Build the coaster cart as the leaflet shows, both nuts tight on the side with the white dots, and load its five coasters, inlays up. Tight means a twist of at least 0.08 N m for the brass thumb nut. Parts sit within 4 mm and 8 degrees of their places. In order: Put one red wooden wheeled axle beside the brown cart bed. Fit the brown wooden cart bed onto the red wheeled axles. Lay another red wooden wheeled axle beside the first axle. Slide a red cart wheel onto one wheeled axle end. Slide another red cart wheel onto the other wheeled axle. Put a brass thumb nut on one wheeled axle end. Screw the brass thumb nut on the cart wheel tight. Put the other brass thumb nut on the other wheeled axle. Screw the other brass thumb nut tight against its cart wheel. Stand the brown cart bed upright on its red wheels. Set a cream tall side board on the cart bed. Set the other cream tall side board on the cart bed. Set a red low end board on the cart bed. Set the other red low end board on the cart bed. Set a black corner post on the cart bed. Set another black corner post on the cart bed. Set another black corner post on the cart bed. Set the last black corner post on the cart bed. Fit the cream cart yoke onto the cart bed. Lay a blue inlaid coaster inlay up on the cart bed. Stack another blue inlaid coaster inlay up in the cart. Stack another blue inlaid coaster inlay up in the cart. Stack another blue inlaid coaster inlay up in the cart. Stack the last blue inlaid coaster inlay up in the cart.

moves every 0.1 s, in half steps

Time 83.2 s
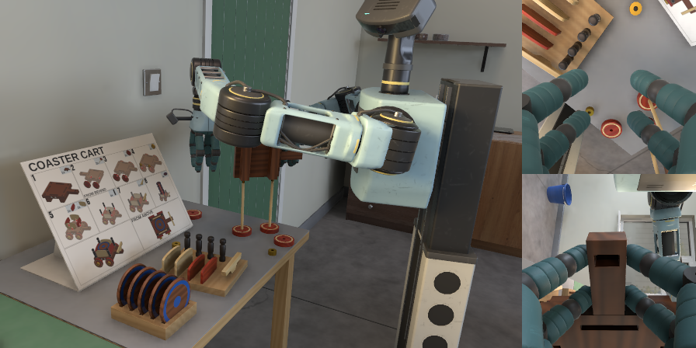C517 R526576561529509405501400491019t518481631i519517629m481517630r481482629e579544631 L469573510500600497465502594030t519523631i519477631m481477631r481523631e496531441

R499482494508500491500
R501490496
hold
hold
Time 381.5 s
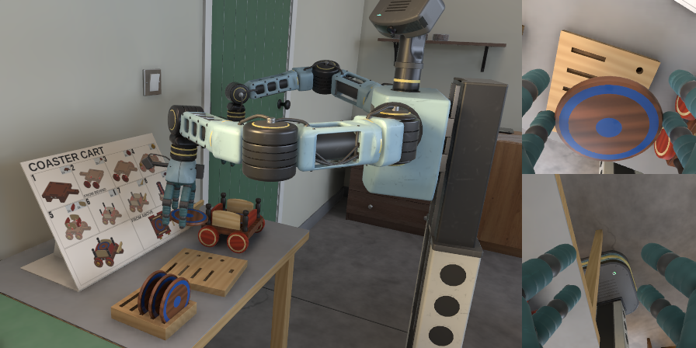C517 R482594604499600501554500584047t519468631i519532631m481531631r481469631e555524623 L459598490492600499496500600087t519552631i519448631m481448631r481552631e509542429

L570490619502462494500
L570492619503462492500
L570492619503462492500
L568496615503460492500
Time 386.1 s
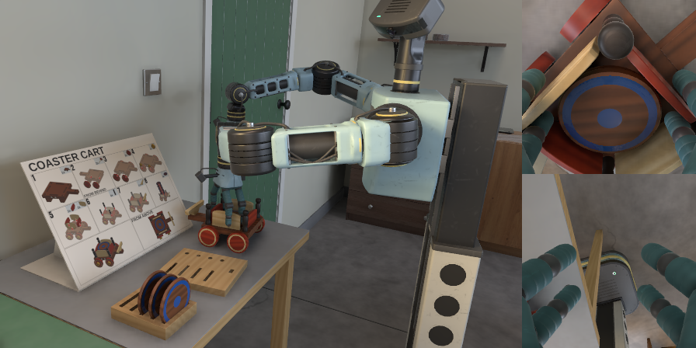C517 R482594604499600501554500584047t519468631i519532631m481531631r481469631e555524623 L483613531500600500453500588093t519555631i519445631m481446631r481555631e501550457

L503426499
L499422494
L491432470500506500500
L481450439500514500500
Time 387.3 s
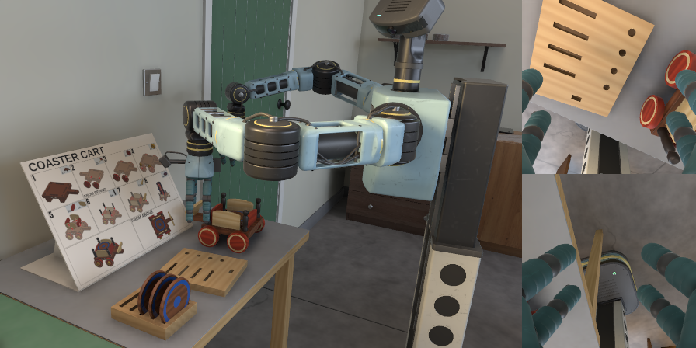C517 R482594604499600501554500584047t519468631i519532631m481531631r481469631e555524623 L468596489500600501493499600097t519557631i519443631m481443631r481557631e511542425

L457502370499538502500i500499500m500499500
L457504370497538501500t500502500i500498500m500499500
L458506369497538501500m500499500r500501500
L457508370497538501500
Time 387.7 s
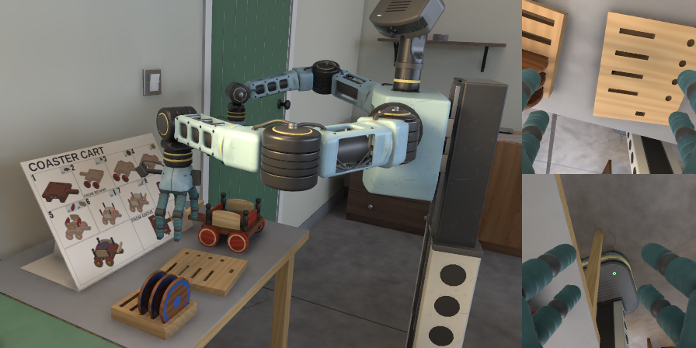C517 R482594604499600501554500584047t519468631i519532631m481531631r481469631e555524623 L461596466500600501516499599101t519559631i519441631m481442631r481558631e518542415

L458510371499538502500
L460514380500538500500
L468518400500532500500
L476520424497524501500
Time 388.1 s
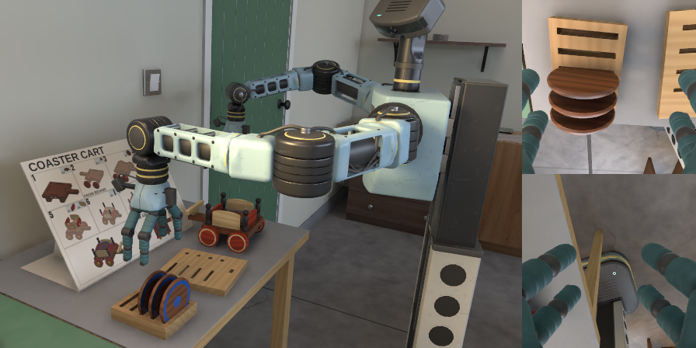C517 R482594604499600501554500584047t519468631i519532631m481531631r481469631e555524623 L453599445501600501537499593102t519559631i519441631m481441631r481559631e522543411

L488516456497514501500
L496508481
L499500497499502502500
L502498501
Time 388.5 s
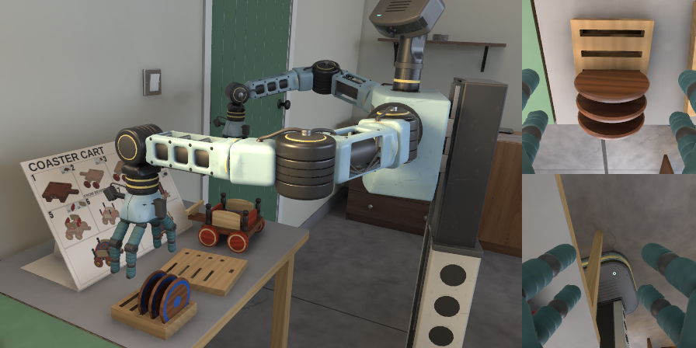C517 R482594604499600501554500584047t519468631i519532631m481531631r481469631e555524623 L451601439501600500543500590102t519559631i519441631m481441631r481559631e523543411

hold
L503502502
L504520505
L503542507
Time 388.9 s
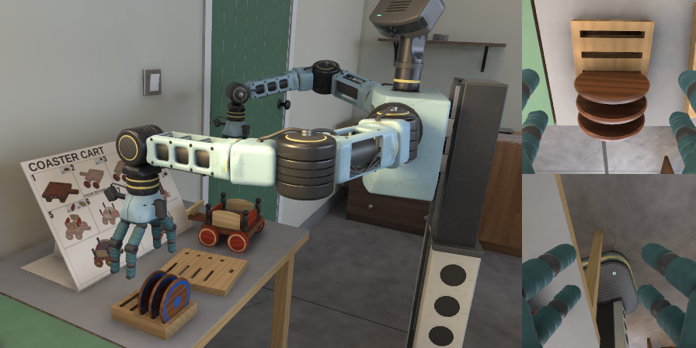C517 R482594604499600501554500584047t519468631i519532631m481531631r481469631e555524623 L451602440500600500543500590102t519559631i519441631m481441631r481559631e523544410

L503562507e493508507
L504570505e492512509
L503566502
L503556502
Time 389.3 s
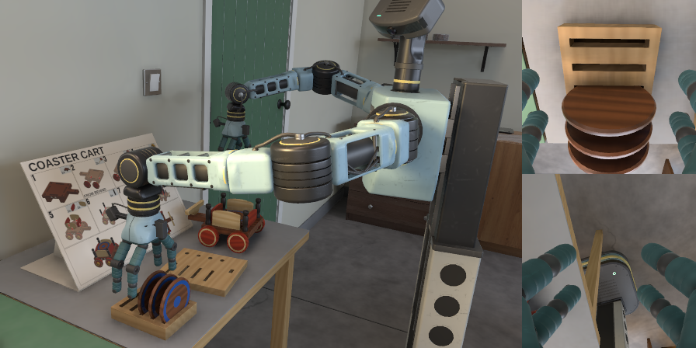C517 R481594604499600501554500584047t519468631i519532631m481531631r481469631e555524623 L451612440500600500543500590102t519559631i519441631m481441631r481559631e522546412

L503538502
L503520502
hold
hold
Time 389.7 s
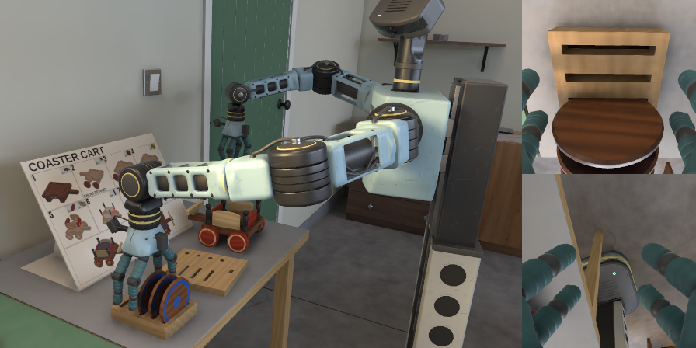C517 R482594604499600501554500584047t519468631i519532631m481531631r481469631e555524623 L452619441500600500543500590102t519559631i519441631m481441631r481559631e521547412

hold
Lt500496500i500506500m500505500r500494500
hold
Lt500496500m500505500
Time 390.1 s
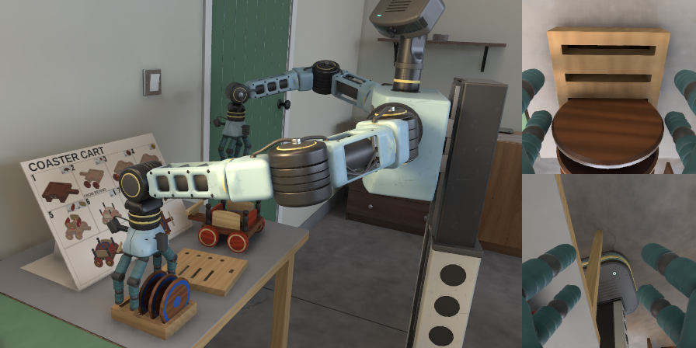C517 R482594604499600501554500584047t519468631i519532631m481531631r481469631e555524623 L452619441500600500543500590095t519556631i519445631m481444631r481555631e521547412

Lt500496500i500504500m500504500r500496500
Li500505501m500505501r500495501
Lt500489501i500519501m500519501r500481501
Lt500482500i500530499m500531499r500469499
Lt500485500i500525499m500528499r500472499
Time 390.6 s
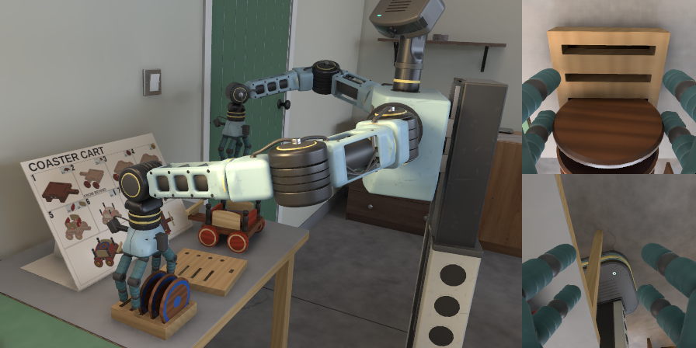C517 R482594604499600501554500584047t519468631i519532631m481531631r481469631e555524623 L452619441500600500543500590075t519548632i519456632m481449631r481551631e521547412

Lt500508499i500487499m500499500r500501500
Lr500502500
Lt500512499
Lm500501500
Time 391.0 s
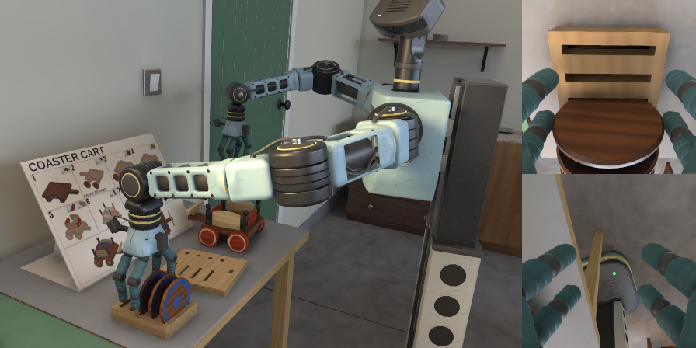C517 R482594604499600501554500584047t519468631i519532631m481531631r481469631e555524623 L452619441500600500543500590082t519550631i519453632m481447631r481553631e521547412

hold
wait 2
L503498502i500499500m500502500r500499499
Lr500498499
hold
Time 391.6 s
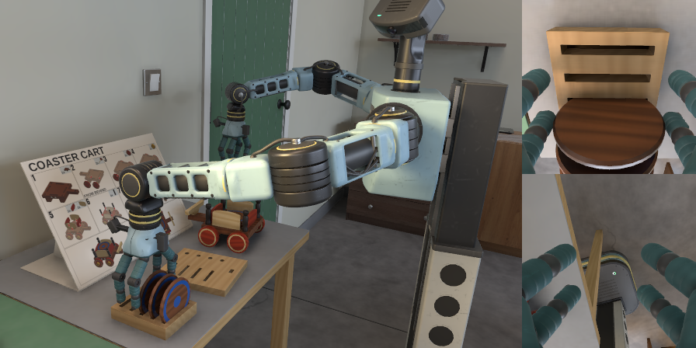C517 R482594604499600501554500584047t519468631i519532631m481531631r481469631e555524623 L452619441500600500543500590086t519551631i519449631m481448631r481553630e521547412

Lm500502500r500498500
hold
Lr500498501
L502490501
L501476503m500502500r500497501
L501470503
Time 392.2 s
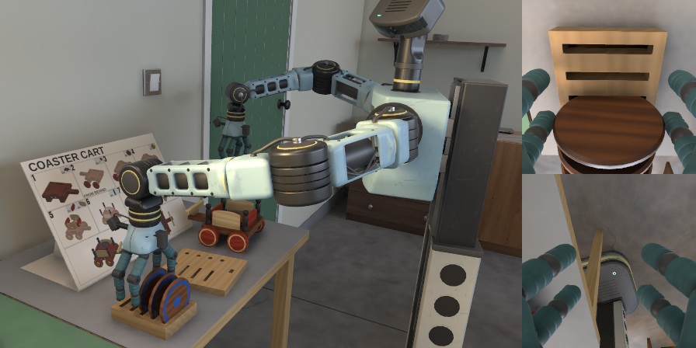C517 R482594604499600501554500584047t519468631i519532631m481531631r481469631e555524623 L452617441500600500543500590086t519551631i519449631m481448631r481553631e521547412

L498474503
L497482505501500503500m500503500r500497501
L491490506503500507500
L487496508505500511500m500503501
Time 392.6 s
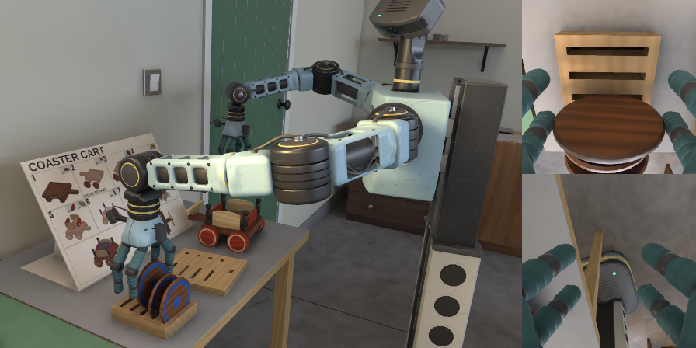C517 R482594604499600501554500584047t519468631i519532631m481531631r481469631e555524623 L450614442498600501543500590086t519551631i519449631m481448631r481552631e521546412

L481500511507500514500r500496501
L477504513509500518500
L474510514511500524500r500496500
L477516513512500525500
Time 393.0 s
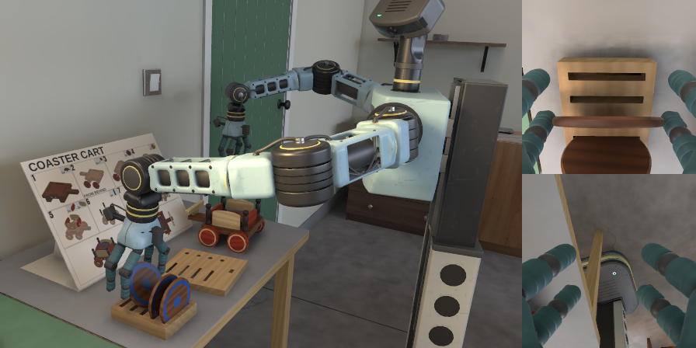C517 R482594604499600501554500584047t519468631i519532631m481531631r481469631e555524623 L445615444487599506543500590086t519551631i519449631m481448631r481552631e522547411

L481522511513500528500
L484524509513500528500m500504501
L489526505513500531500
L495522504513500528500
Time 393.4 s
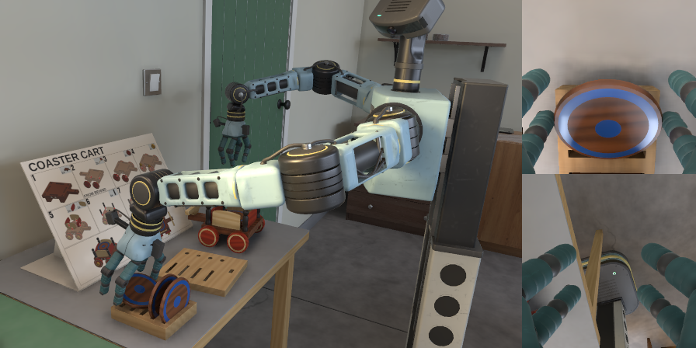C517 R482594604499600501554500584047t519468631i519532631m481531631r481469631e555524623 L442620445471595513543500590086t519551631i519449631m481448631r481552631e526548408

L502516501512500522500m500505500
L504496501
L504468501
L501448503497500493500
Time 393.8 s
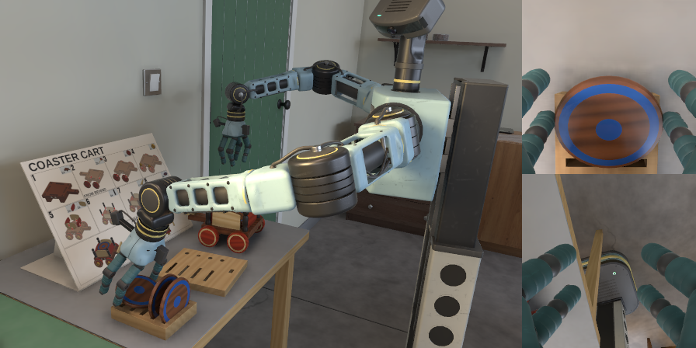C517 R482594604499600501554500584047t519468631i519532631m481531631r481469631e555524623 L442618445464592517543500590086t519551631i519449631m481448631r481552631e529548405

L496440502490500479500
L495442504483500467500
L496444507481500461500
L504448519483496467500
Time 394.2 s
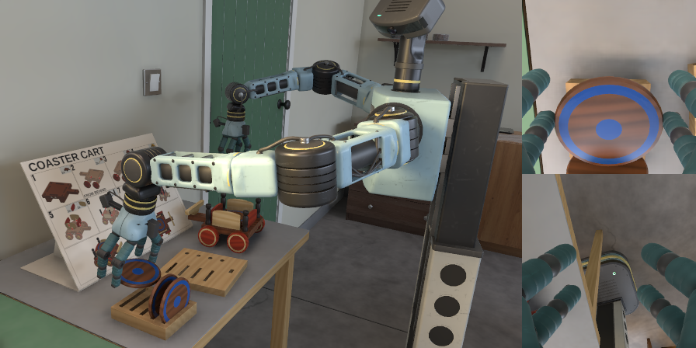C517 R482594604499600501554499584047t519468631i519532631m481531631r481469631e555524623 L441610445478597510543500590086t519551631i519449631m481448631r481552631e523546410

L519452544490490479500
L534458571493480488500m500504501r500496501
L549464595497470493500e479486520
L556470611497464493500
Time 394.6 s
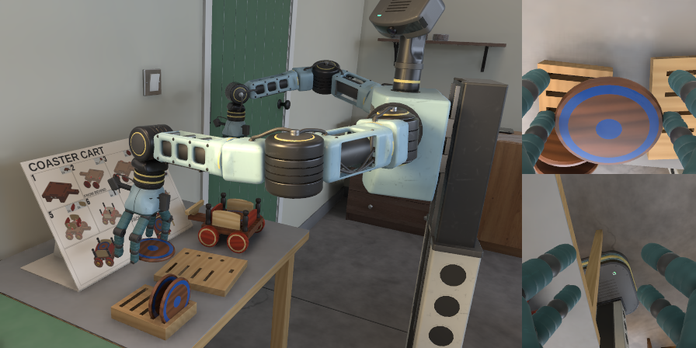C517 R482594604499600501554499584047t519468631i519532631m481531631r481469631e555524623 L446603455488599504534500594086t519551631i519449631m481448631r481552631e519544414

L560476619498462492500
L561480622500460493500r500495501
L562482623500460493500
L563484621500462493500
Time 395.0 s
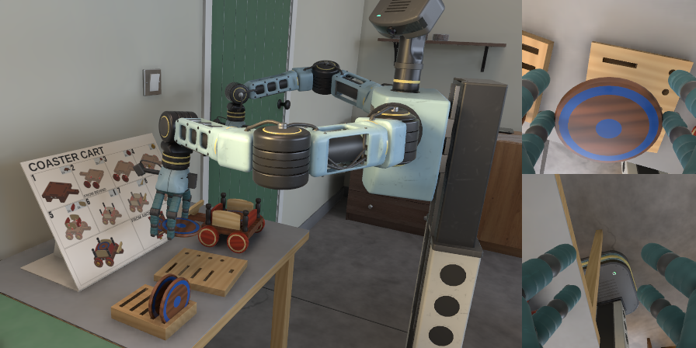C517 R482594604499600501554500584047t519468631i519532631m481531631r481469631e555524623 L457599479491600501507500600086t519551631i519449631m481448631r481552631e514543420

L563486621500462493500
L562488620502462494500
L562488620502462494500r500495500e461496577
L561490622502462494500m500505501e464494579
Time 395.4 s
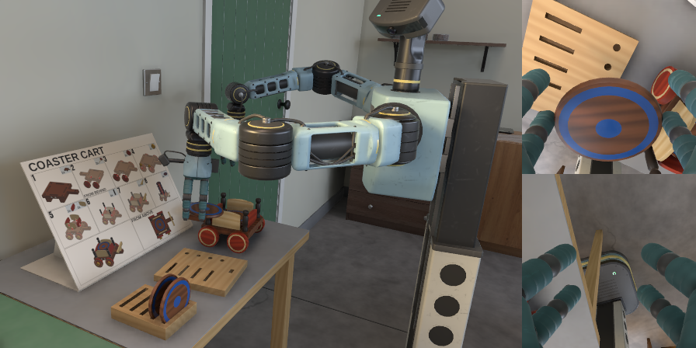C517 R482594604499600501554500584047t519468631i519532631m481531631r481469631e555524623 L467597500495600499485500599086t519551631i519449631m481448631r481552631e507543431

L562492620502462494500
L560494619502460494500
L561498618503460495500m500505500
L554504603503464495500
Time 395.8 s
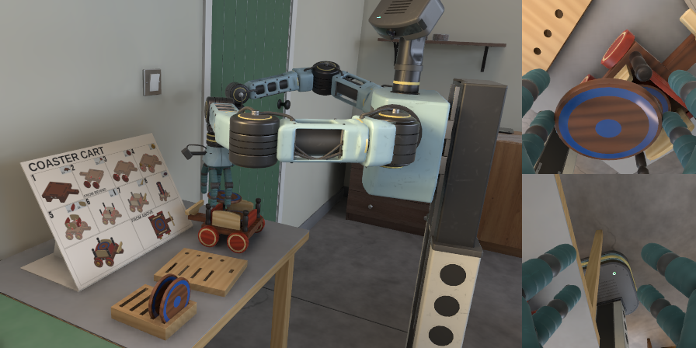C517 R482594604499600501554500584047t519468631i519532631m481531631r481469631e555525623 L477596521498600499462500592086t519551631i519449631m481448631r481551631e502543446

L546512583503472495500
L531512554502482497500m500505500
L516508527
L506504509m500506501
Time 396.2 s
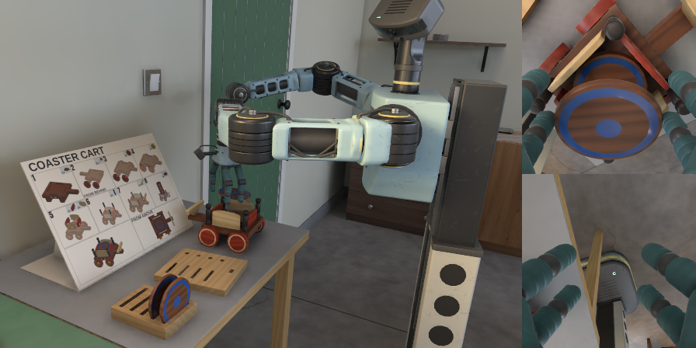C517 R482594605499600501554500584047t519468631i519532631m481531631r481469631e555524623 L482598530500600499452501588086t519551631i519449631m481448631r481552631e501544456

hold
hold
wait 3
L501498496
hold
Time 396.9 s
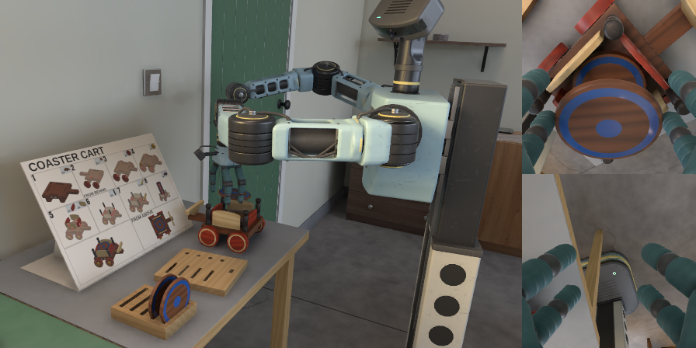C517 R482594605499600501554500584047t519468631i519532631m481531631r481469631e555525623 L482599530500600500452500588086t519551631i519449631m481448631r481552631e501544456

Lr500495501
hold
hold
L503508499m500505501
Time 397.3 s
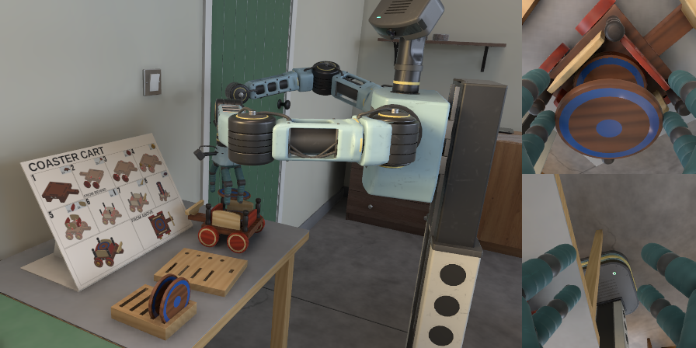C517 R482594605499600501554500584047t519468631i519532631m481531631r481469631e555525623 L482598530500600500452500588086t519551631i519449631m481449631r481552631e501544456

L503518502500502500500
L505526503500504500500
L503530502
L503532499
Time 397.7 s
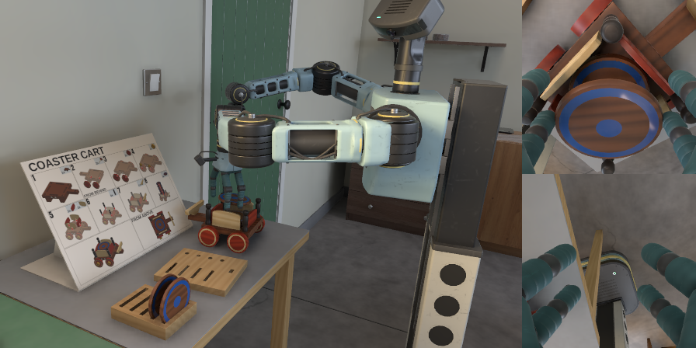C517 R482594605499600501554500584047t519468631i519532631m481531631r481469631e555525623 L482602531500600500454500589086t519551631i519449631m481448631r481552631e501546456

L503534499
L503536499r500494501
L501538498
L501534498
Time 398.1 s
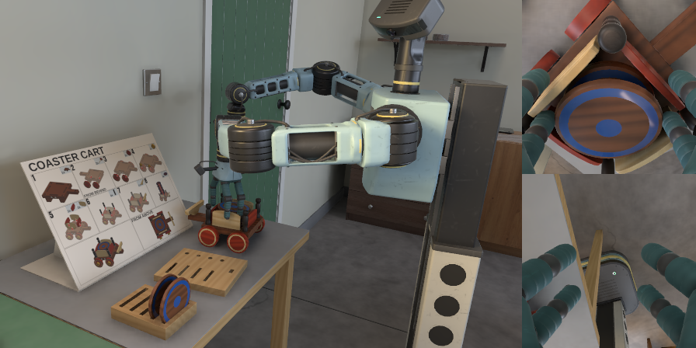C517 R482594604499600501554500584047t519468631i519532631m481531631r481469631e555524623 L482610531500600499454501589086t519551631i519449631m481448631r481552631e501549457

L501526498
L503516499
hold
hold
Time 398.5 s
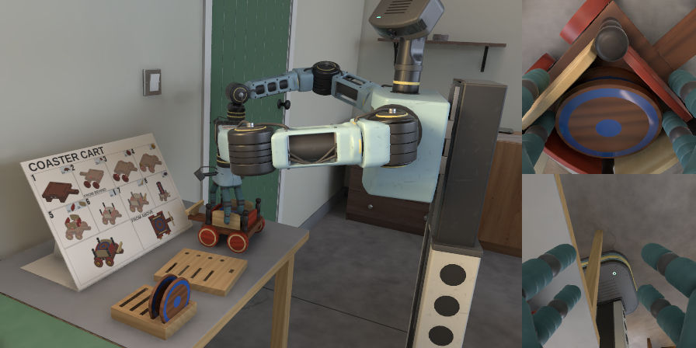C517 R482594604499600501554500584047t519468631i519532631m481531631r481469631e555524623 L482613531500600500454500589086t519551631i519449631m481448631r481552631e501550457

hold
Lt500504500i500496500m500502500r500498501
Lm500501500r500499501
Li500497500
Lm500500501r500499500
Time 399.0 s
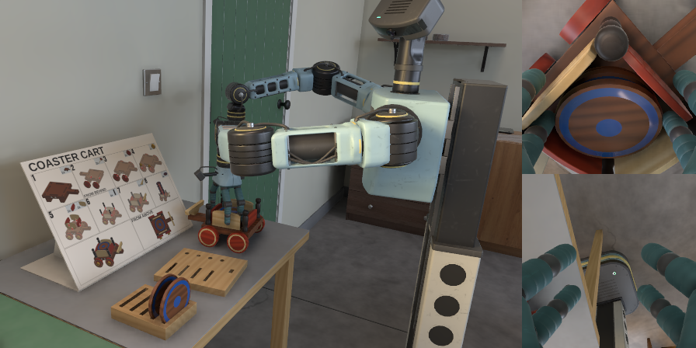C517 R482594605499600501554500584047t519468631i519532631m481531631r481469631e555525623 L482613531500600500454500589093t519555631i519445631m481448631r481553632e501550457

hold
Lm500499501r500500499
Lr500501500
hold
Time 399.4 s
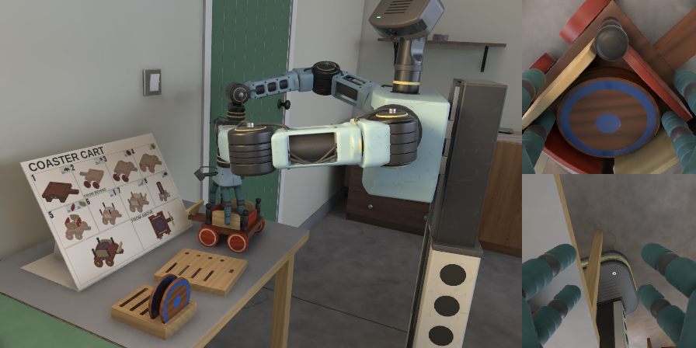C517 R482594604499600501554500584047t519468631i519532631m481531631r481469631e555525623 L482613531500600500454500589093t519555631i519445631m481446632r481553631e501550457

Lm500499499r500502500
hold
hold
hold
